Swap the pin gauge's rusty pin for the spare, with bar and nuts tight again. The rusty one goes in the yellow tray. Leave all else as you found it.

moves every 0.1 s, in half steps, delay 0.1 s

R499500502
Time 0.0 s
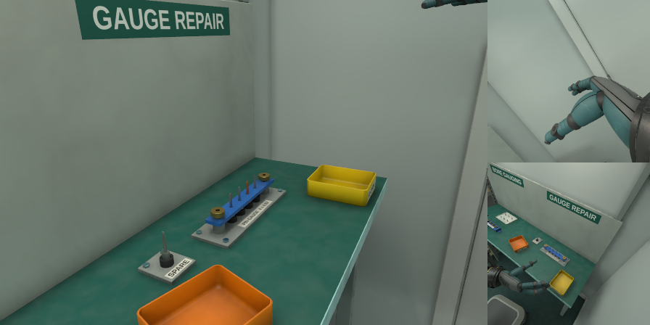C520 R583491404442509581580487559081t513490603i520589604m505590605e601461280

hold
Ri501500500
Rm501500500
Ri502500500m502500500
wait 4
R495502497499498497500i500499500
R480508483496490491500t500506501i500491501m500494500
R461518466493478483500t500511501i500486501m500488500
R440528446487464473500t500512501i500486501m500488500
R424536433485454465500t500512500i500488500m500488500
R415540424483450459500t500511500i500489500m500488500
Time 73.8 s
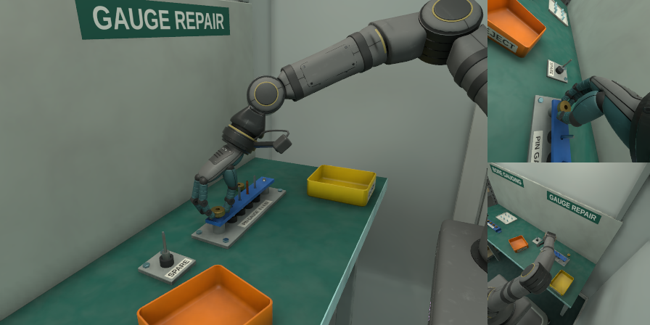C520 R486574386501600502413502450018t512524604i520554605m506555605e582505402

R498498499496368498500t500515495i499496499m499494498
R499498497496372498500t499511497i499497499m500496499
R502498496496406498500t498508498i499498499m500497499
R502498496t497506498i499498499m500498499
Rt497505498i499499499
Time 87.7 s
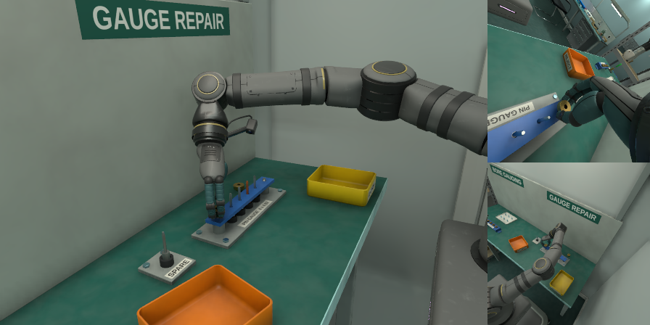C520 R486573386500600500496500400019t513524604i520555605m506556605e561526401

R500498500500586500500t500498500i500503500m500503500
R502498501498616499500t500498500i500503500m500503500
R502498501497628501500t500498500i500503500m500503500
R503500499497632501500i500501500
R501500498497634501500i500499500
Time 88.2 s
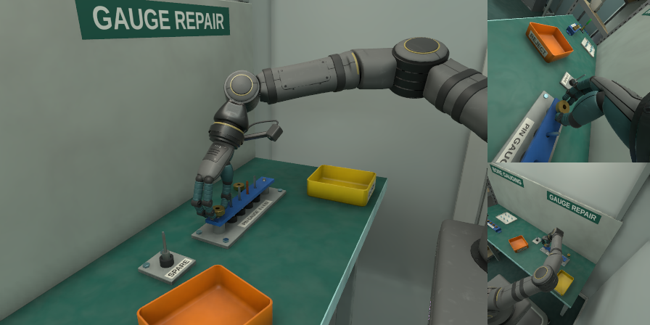C520 R486573386500600501433501426027t513520605i520560605m505560605e576517407

R503502499500632500500
R503504499500630500500t500499500i500499500
R501500503501620503500i500501500
R498492504500610504500e463422334
R497488505500602504500i500502501e467458365
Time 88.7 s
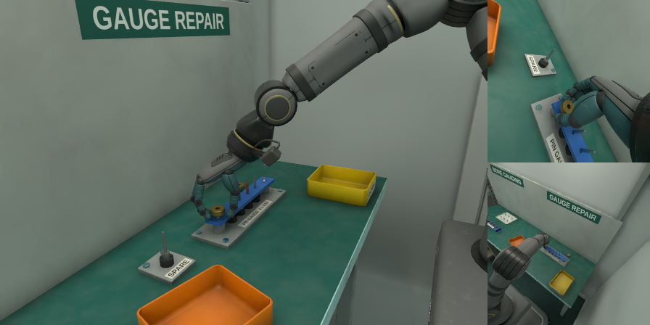C520 R486575385502600500401502513028t513519604i520559605m505560605e579488382

R496488503501608503500t500499500e465484398
R496490503504616502500
R495494502504626502500
R496496503504630502500
R497500501503632499500
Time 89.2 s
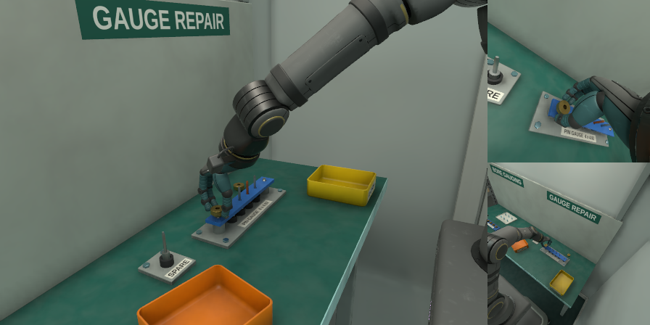C520 R486573386500600499445501583029t513518604i520560606m505560605e570483361

R500500500503632499500
R501502498502634496500
R501502498501632498500
R501502498501632498500
R501500498501624498500
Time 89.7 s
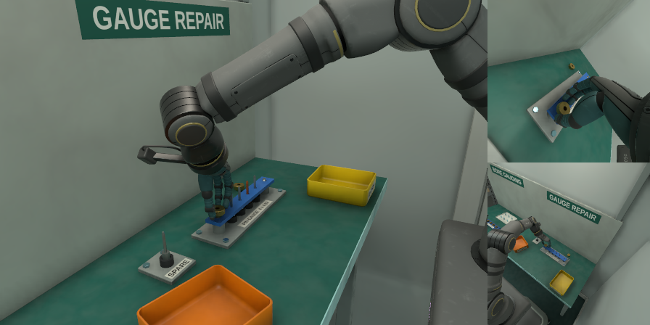C520 R486573386499600500542500591030t513518604i520560606m505560605e553496358

R501500498501586498500
hold
R502500501500512500500
hold
hold
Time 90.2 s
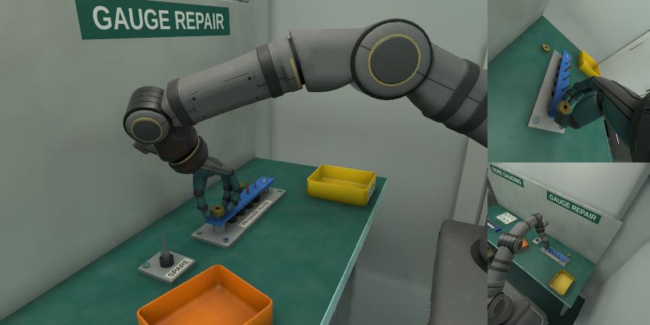C520 R486573386500600501579500561030t513518604i520560606m505560605e543510359

Rt500503500i500496500m500498500
R502498501500498500500t500505500i500494500m500495500
hold
R500498500500490500500t500504499i500497499m500498499
R499498502500454500500t501519494i498490497m500492497e524460501
R499498502500412500500t503532486i497483494m500486494
